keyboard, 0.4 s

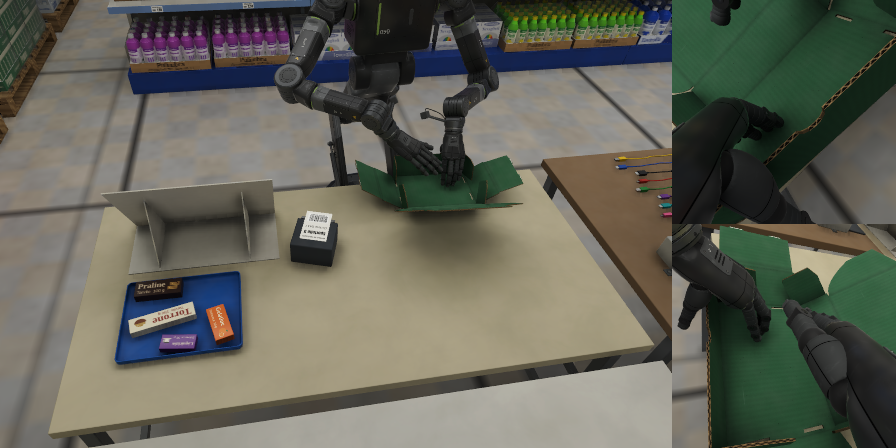R 263 964 1258, 14 96 24, 90 -3 -43, 28, tips 55 104 74, 27 142 99, 4 153 102, -18 145 98, -40 122 86. L 399 1049 1314, 0 100 -4, 9 4 100, 96, tips 15 12 123, 21 -105 124, 5 -110 125, -12 -107 122, -28 -104 102. Base. Camera 1843, 2 71 71, 100 -2 0

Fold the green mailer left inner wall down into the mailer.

R> d3 r2 s13 i1 e3 l14 x1 L> thumb 0 1 0 middle 0 3 0
